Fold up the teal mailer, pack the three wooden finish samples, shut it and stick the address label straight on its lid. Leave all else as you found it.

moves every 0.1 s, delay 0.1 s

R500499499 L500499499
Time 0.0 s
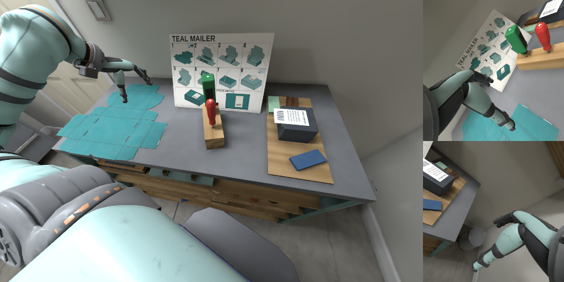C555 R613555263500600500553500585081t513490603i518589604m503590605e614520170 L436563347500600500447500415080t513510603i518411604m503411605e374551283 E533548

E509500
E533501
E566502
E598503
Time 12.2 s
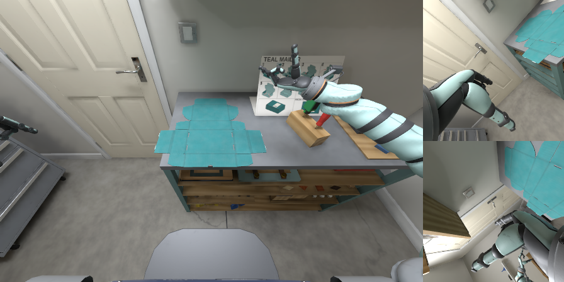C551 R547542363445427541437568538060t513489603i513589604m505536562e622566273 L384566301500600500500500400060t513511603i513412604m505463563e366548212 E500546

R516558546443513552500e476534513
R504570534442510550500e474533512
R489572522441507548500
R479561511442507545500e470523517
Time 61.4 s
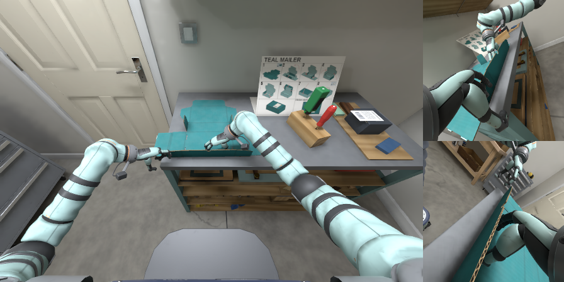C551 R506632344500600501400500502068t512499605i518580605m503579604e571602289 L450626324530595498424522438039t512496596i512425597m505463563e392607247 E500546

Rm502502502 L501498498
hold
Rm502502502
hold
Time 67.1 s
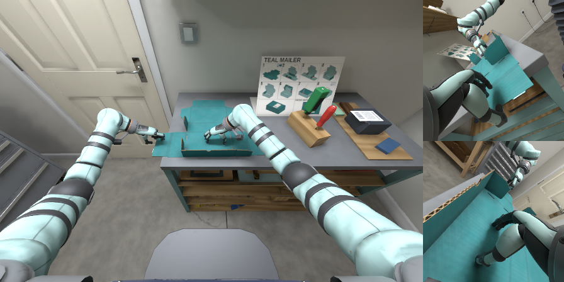C551 R504632358499600500401499515068t512499604i518580605m503579604e564596295 L434632357517598503403518481024t513486591i513435591m505464562e405597282 E500546

L502503500
R503511499m500502502 L503507501
L503508501
R503512498 L503507501
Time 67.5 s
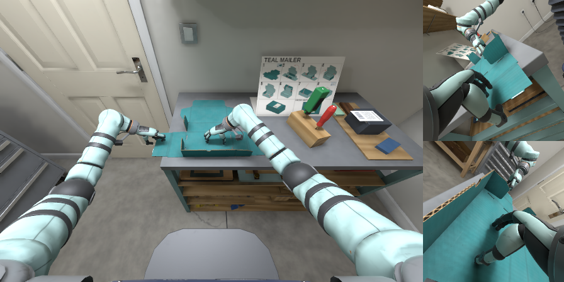C551 R504632358499600501401499515068t513498605i518580605m504578605e564596295 L434634357517598503403518481024t513486591i513435591m505464562e406597283 E500546

L505505501
Rm500503502 L507501501
Rt501501500 L507499501
Rt501502500 L507498501
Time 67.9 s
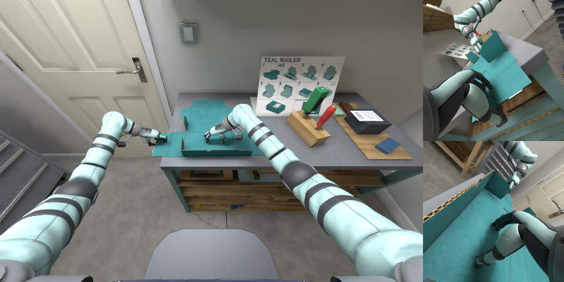C551 R504632358499600501401499515068t512498605i518580605m503578605e564596295 L436636357517598503403517481025t513487591i513435591m505464562e407598283 E500546

Rm501504502 L507495500
R503512499499500499500 L506492500t501498499
Rm501505502 L506489501t501497498
Rm500506502 L506487501
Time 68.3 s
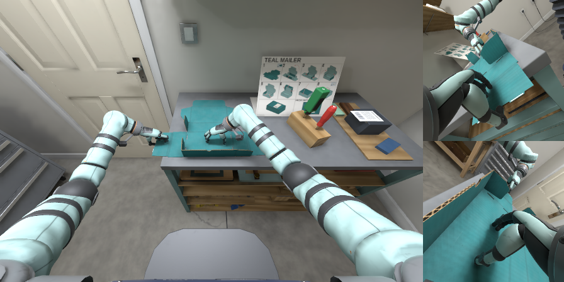C551 R504632358499600501401499515069t513497604i518580605m504578605e565596295 L437634357517598503403517481027t512489592i513435591m505464562e407598283 E500546

Rt500504500 L508485501t501496498
Rm500507502 L510484501t502496498
L513484501500500500500
Rt500504501m500507503 L516485501t502496499
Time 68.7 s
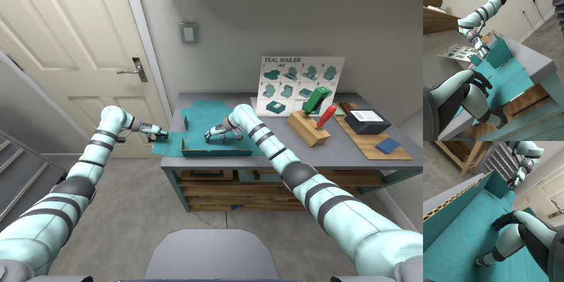C551 R504632359499600501401499515069t513498604i518580605m504578605e565596295 L439628358517599503403517481026t513488590i513435591m505464562e406597284 E500546

L519489500
Rt500504501m500507502 L520494501t502496499
Rm500508502 L515499501
R502513499t501504501
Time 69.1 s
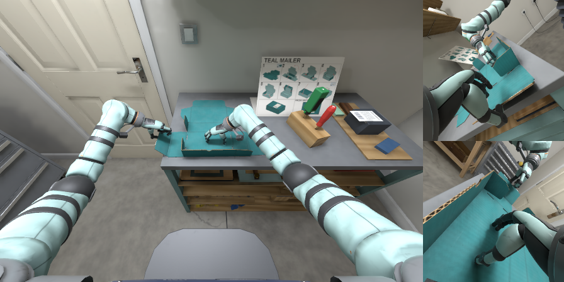C551 R504632359498600502401498515068t512498604i518580605m503579606e565596296 L444622358516599504403517481025t513487590i513435591m505464562e406595285 E500546

R502513499
Rm500507501
L502498501
Rm499507501 L508492501t499500500
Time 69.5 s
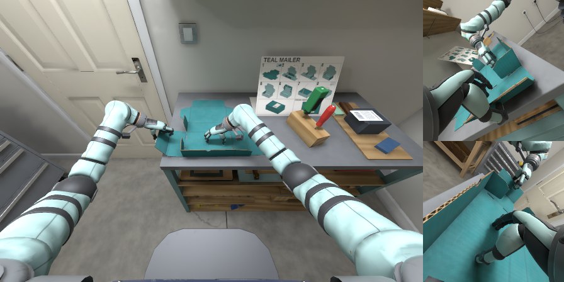C551 R504632359498600501401498515067t513500605i518580605m504580606e564596295 L446623358517599503403517481022t515484589i513435591m505464562e406596285 E500546

L516484501t499501501
L522480501t498501501
Rt500502500m499507500 L524479501t498501500
L527481501t498501500
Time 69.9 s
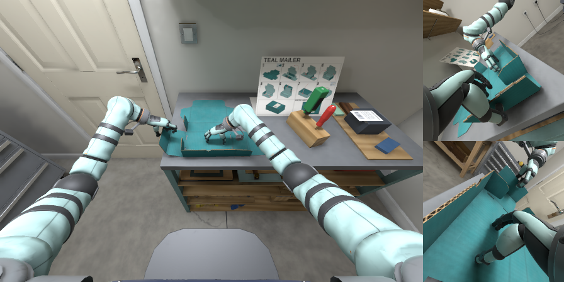C551 R504632359499600501401498515067t513500605i518580605m504579606e564596295 L451617358517599503403517481024t514486590i513435591m505464562e407595286 E500546

L529484502e513499509
L530487502
Rm500508501 L531490502
L531493502
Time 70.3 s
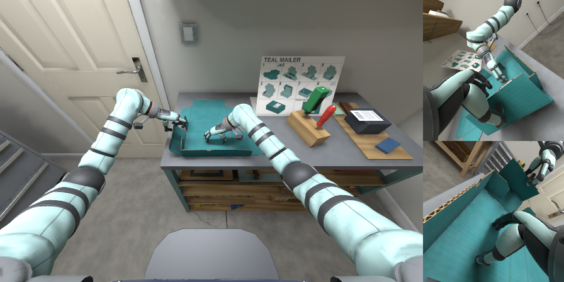C551 R504632358499600501401499515068t512499604i518580605m503579605e564596296 L464610358517599503403517481025t513487590i513435591m505464562e412593290 E500546

Rt501500500i500502500m500510501 L526495501t498502501i499497500
L509489501t499508503i499492504
Rt501499500m499511501 L492483500t499509504
L484479500t500508504
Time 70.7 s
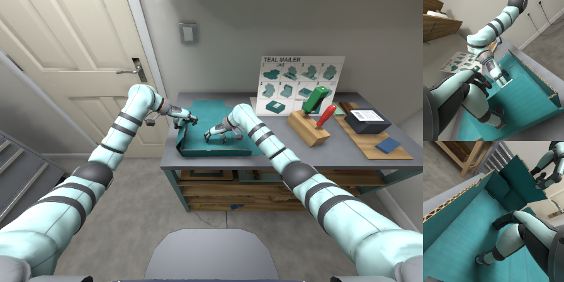C551 R504632358499600501401499515068t513500604i518581605m504580605e564596296 L473606358517599503403517481030t512490592i513431593m505464562e416592293 E500546

R501512499t500498500 L484480500499499500500t500505503
R501506499t500497500m499511501 L494489497494496503500t501503501
R502499499m499512501 L506499494489493506500t501501500
R501493500 L512503492488491507500t501497499
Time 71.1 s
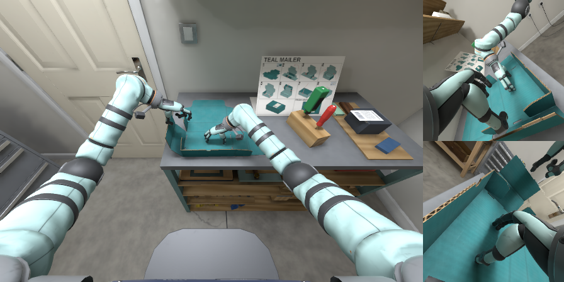C551 R504632358499600501401499515070t513498604i518582605m504581605e564596295 L468599357515599500404515478040t512498596i512427595m505464562e411587294 E500546

R500485501t500503500i500496500m500501500 L514503491489491506500t501496499
R502474504t500510500i500491500m500489499 L519504491492494504500
R506468509t500512500i500487500m500488499 L523506493495497502500e518503505
R510469515502499500500t500512500i500487500m500490499 L525510497498499501500
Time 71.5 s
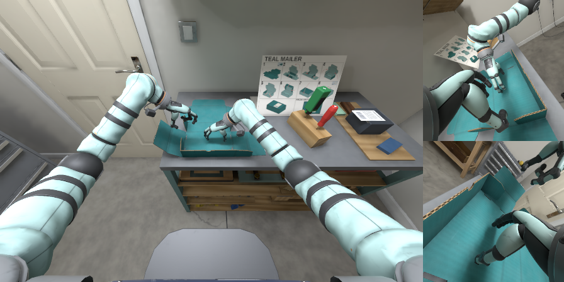C551 R505626358500600500401500515068t513501605i518577605m503586606e565593296 L474601352507599485406502465037t513495595i512427595m505464562e413585295 E500546

R513472519505496501500t500512500i500489500m500489500 L524514500
R517478521509494501500t500505500i500495500m500488500 L520517500
R520484522512492501500t500504500i500496500m500488500 L516520499
R521488522513491502500m501500500 L514521498
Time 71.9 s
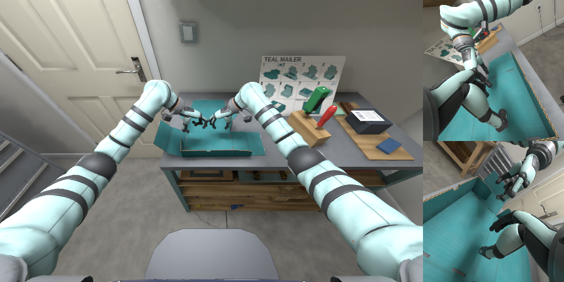C551 R510614367499600508400498510041t513514605i518563605m503571605e566585301 L484608352506598483407500464037t513495595i512427595m505464562e420588296 E500546

R522489522513491502500t501516497i500489498m500498499 L512522498
R521493520510493501500t500502500i500499500m500495500 L509528499
R518498518507496500500i500503500m500495500 L506534499
R514502514504498500500i500505501m500496501 L502535499
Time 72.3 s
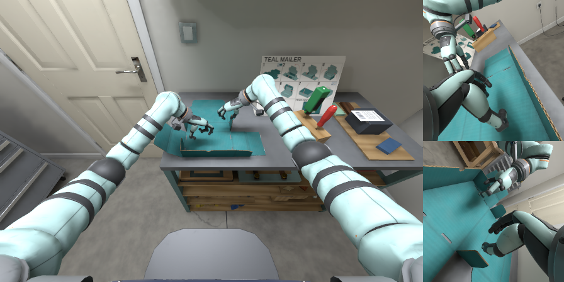C551 R520610379494597525400495495027t513521604i518558605m503564605e567579304 L489621352506598483407500464037t513495595i512427595m505464562e426594293 E500546

R511504510 L500533499
R506507504m500499500 L500526498
R502507500 L499518498
R500504498 L500508499
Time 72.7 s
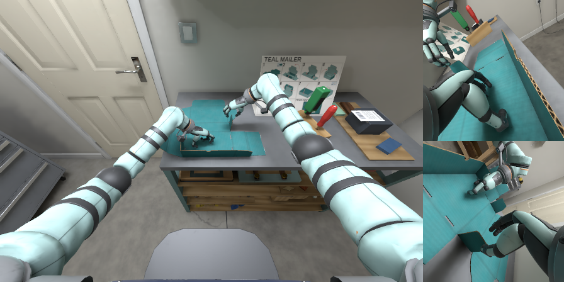C551 R524613383493596527400495494032t513517605i518562605m503562605e566577305 L490633352506598483407500464037t513495595i512427595m505464562e428598291 E500546

hold
L500505499t499500501
hold
R500500500
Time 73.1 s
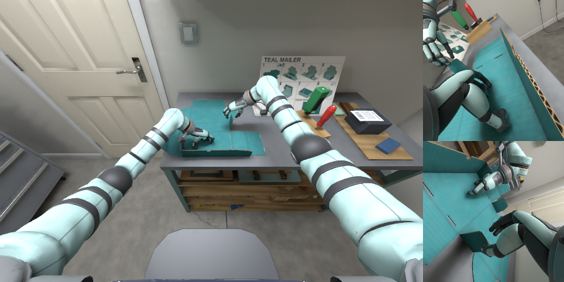C551 R524614384493596528400495494032t513517605i518562605m503562605e566577306 L490634353506598484407500464037t513494594i512427595m505464562e429598292 E500546

R500506499 L500507499i500501501
R500512498500501500500t500503500i500497500m500497500 L500508499
R500512498t500505500i500495500m500495500 L500509498t498500502
R500509499t500505500i500495500m500495500 L500510498
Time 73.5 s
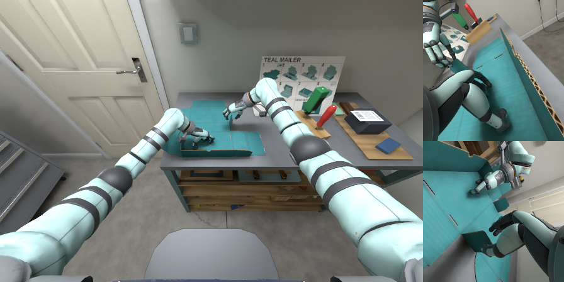C551 R524617384494596528400495495031t513518605i518561605m503561605e565578305 L490634353506599484407500464037t514495594i513427595m505464562e429598292 E500546

Rt500505500i500495500m500495500
R500501500t500505500i500495500m500495500
Rt500504500i500495500m500495500 Lt497499502
Rt500505500i500495500m500495500
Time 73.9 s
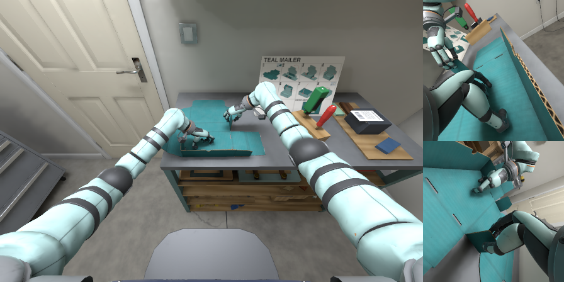C551 R524619384494596528400495495018t513524605i518554605m503555605e565579305 L490634353506599484407500464037t513495594i513427595m505464562e429598292 E500546

Rt500505500i500495500m500495500
Rt500505500i500494500m500495500 Lt497499503
Rt500505500i500494500m500495500
Rt500505500i500494500m500495500 Lt497498503
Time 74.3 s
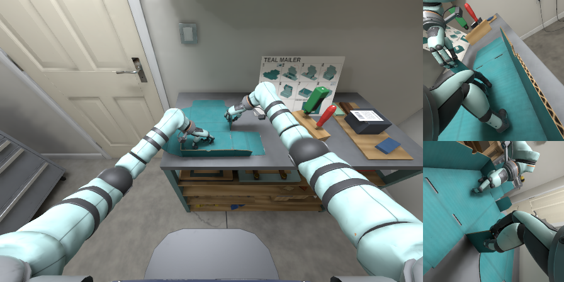C551 R524619384494596528400495495004t513530605i518547606m503548605e565579305 L490634353506599484407500464037t513495594i512427595m505464562e429598292 E500546

Rt500505500i500495500m500495500 Li501500502
Rt500504498i500496498m500499499
Rt501511495i499492496m500498497
Rt502518492i499489495m500496497 Li501499501
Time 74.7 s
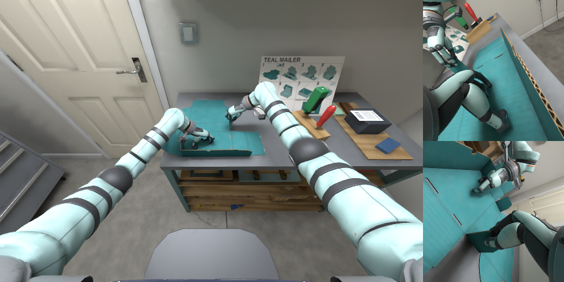C551 R524619384494596528400495495000t513532605i518544606m503544606e565579305 L490634354506599484407500464037t513495594i513428596m505464562e429598292 E500546

Rt502519492i499488495m501495498 L499511498t496497502
Rm501495498
Ri497487494 Li500498501
Lt496497502
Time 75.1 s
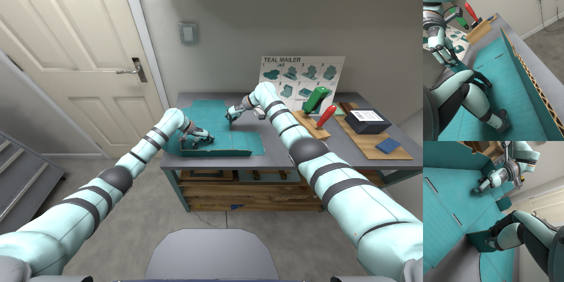C551 R524619384494596528400495495000t514534604i520544606m504544605e565579305 L490634354506599484407500464037t513495594i513428596m505464562e429598292 E500546

R500499499499501500500
R499496493499502499500 Lt496496502
R499495486498503498500
R498496481496505499500
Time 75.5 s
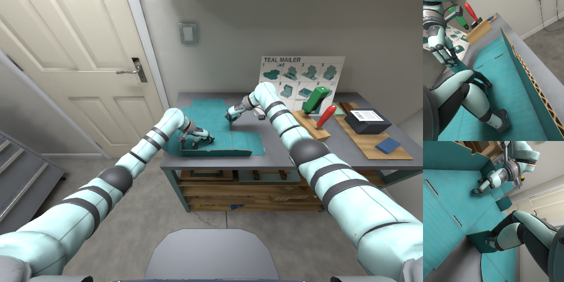C551 R524619382495596527400496496000t512534604i514544605m504544605e566581304 L490634353506599484407500464037t513495594i513427595m505464562e429598292 E500546

R496498478495508500500
R494502477495511500500e510523484 Lt495496503i499498501
R493506478496514501500
R491511480497516501500 Lt495495502
